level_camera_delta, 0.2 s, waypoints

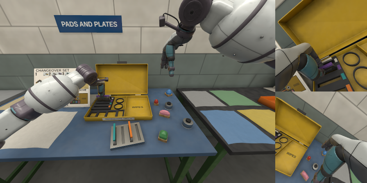R 154 129 481, 0 100 0, 0 0 100, 119, tips 21 -14 152, 30 130 154, 6 130 155. L -272 374 617, -1 100 5, 13 5 -99, 0, tips 21 -44 152, 25 -69 155, 9 -56 78. Base. Camera 1302, 0 48 88, 100 0 0

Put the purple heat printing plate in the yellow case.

R500500500 L500505500t502486496i502514495m500500500
